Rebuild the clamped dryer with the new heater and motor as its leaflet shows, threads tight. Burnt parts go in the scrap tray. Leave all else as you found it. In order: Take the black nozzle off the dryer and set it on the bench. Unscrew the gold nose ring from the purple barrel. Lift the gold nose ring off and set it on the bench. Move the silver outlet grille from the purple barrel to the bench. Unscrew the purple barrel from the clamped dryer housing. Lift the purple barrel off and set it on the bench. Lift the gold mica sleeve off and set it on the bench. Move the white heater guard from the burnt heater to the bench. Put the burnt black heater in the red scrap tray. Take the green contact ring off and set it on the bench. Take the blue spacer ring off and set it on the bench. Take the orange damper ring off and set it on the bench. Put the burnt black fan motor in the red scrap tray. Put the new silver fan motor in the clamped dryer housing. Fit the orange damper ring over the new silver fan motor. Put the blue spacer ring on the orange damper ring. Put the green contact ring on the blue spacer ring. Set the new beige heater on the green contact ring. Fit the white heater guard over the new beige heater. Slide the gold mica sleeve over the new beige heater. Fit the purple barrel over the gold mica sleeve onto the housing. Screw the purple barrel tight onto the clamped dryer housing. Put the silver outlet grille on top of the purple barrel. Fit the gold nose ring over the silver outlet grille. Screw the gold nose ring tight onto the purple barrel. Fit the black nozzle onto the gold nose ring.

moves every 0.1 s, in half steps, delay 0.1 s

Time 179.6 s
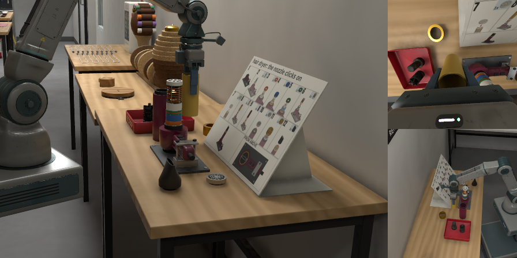C516 R499575632500600500529500404052e425488597

R491402475
R488406464
R486410454
R481420442
R477432433
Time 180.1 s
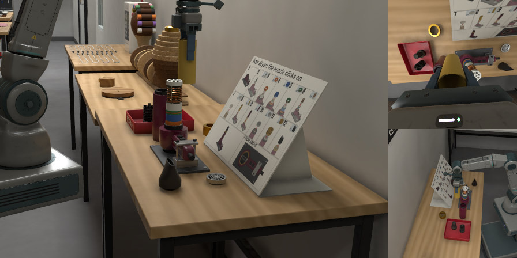C516 R496549623500600501529500404052e417483588

R472452421
R470474416
R477498433
R485514456
R493514478
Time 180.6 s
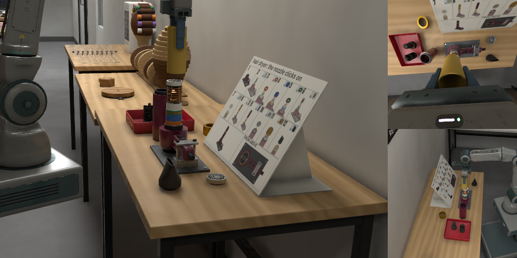C516 R489542603500600501529500404052e405479576

hold
hold
hold
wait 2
R499512502
R499522502
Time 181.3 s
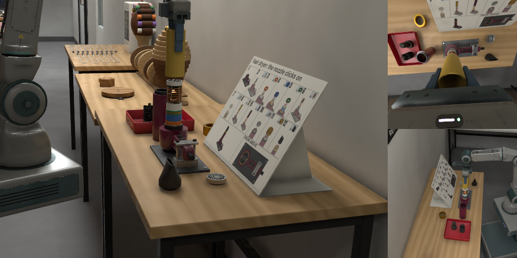C516 R489543602500600500529500404052e405479576

R500524500
R500516500
R500508500
hold
hold
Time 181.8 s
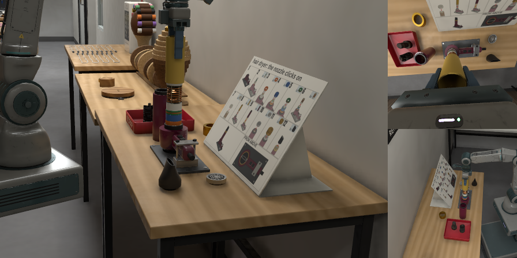C516 R489547602500600500529500404052e405479576

hold
R498520499
R498542499
R500552500
R502554501
R500556500
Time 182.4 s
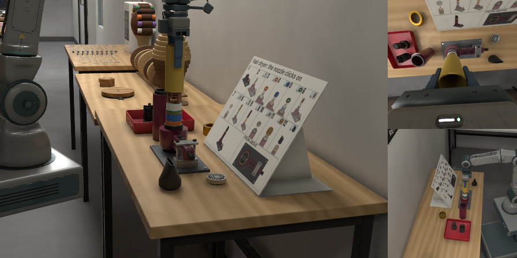C516 R489555602500600500529500404052e406479577

R500556500
R500554500
R500554500
R500550500
R501544498
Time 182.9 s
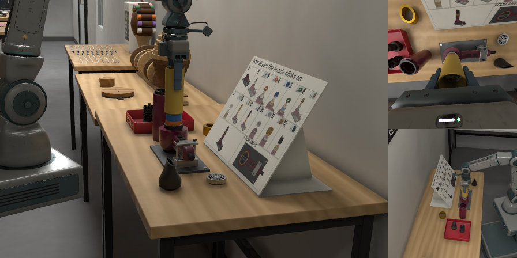C516 R489571602500600500529500404052e411480580

R501530498
R500514500
R498504499
hold
R500502500
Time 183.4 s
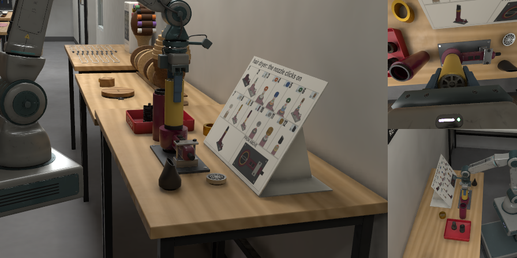C516 R489577602500600500529500404052e412480581

hold
R500502500500500500520
hold
hold
hold
R500494500
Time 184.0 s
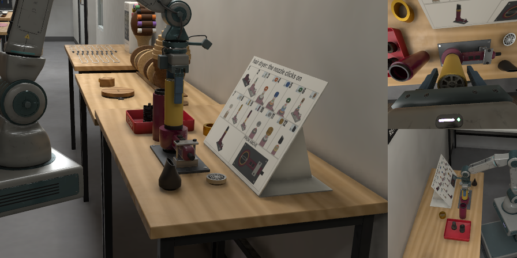C516 R489577602500600500529500404072e412480581

R500470500
R500442500
R500428500
R501426503500500500508
R496438520
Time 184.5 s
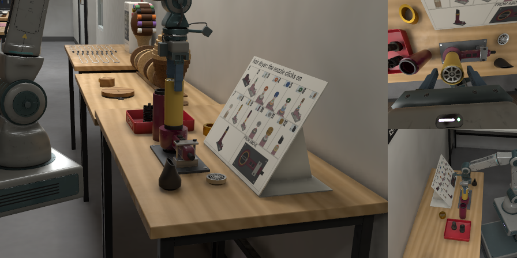C516 R489567602501600500529500404072e409479579

R489454542
R480476571
R474496591
R472516599
R474534595
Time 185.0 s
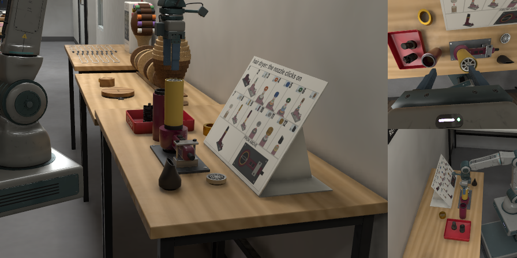C516 R485557616500600500529500404080e407479580

R478554579
R482568559500500500500
R489562533
R495544513
R498522504
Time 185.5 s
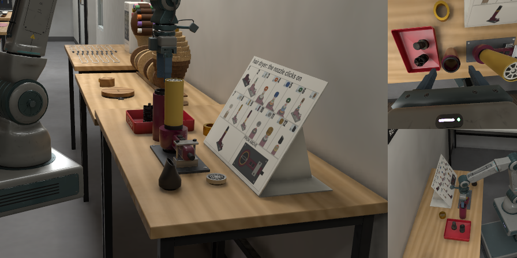C516 R479572635500600500529500404080e412481588

hold
hold
hold
hold
R500522500
R500544500e508506518
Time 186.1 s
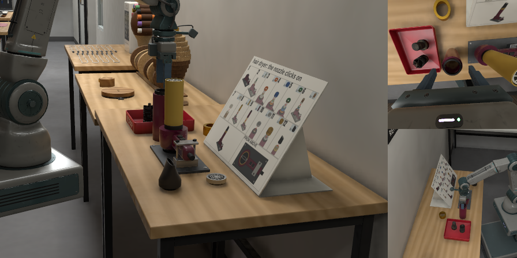C516 R479573635500600500529500404080e412481589

R500562500
R500566500
R498558499
R498546499
R500528500
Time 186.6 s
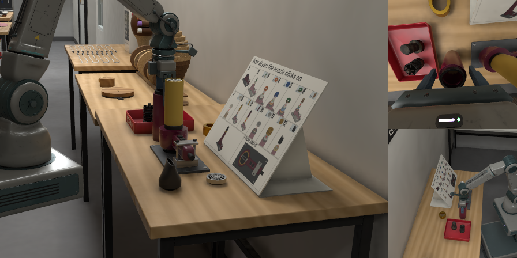C516 R479588635500600500529500404080e416484594

R500514500
R500504500
hold
R500500500500500500460
R500500500500500500460
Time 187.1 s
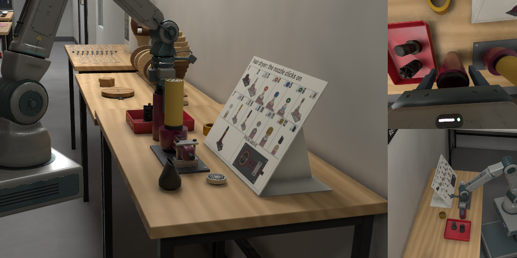C516 R479592635500600500529500404080e418485595

R500498500500500500460
R500498500500500500490
R501500498500500500490
R501500498500500500490
R500500500
hold
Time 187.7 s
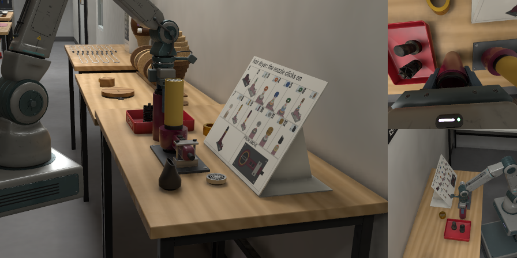C516 R479592635500600500529500404059e418485595

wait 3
R500472500
R501442498
R500416496
R503404495
R503398490
